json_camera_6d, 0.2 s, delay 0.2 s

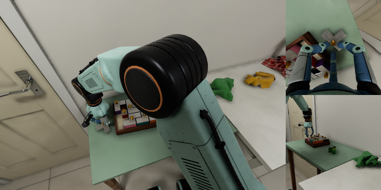R -195 123 661, 0 65 76, -69 -55 47, 26, tips 0 -21 146, 19 10 146, -19 11 147. Base. Camera 638, 0 -65 -76
{"arm": {"position": [-0.195, 0.123, 0.661], "rotation": [-0.724, 0.523, -0.449, -0.690, -0.550, 0.471], "gripper": 0.026, "thumb": [0.000, -0.021, 0.146], "index": [0.019, 0.010, 0.146], "middle": [-0.019, 0.011, 0.147]}, "base": [0.000, 0.000, 0.000]}

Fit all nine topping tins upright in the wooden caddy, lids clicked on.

{"arm": {"position": [-0.195, 0.138, 0.679], "rotation": [-0.724, 0.523, -0.449, -0.690, -0.550, 0.471], "gripper": 0.027, "thumb": [0.000, -0.021, 0.146], "index": [0.019, 0.010, 0.146], "middle": [-0.018, 0.011, 0.147]}, "base": [0.000, 0.000, 0.000]}
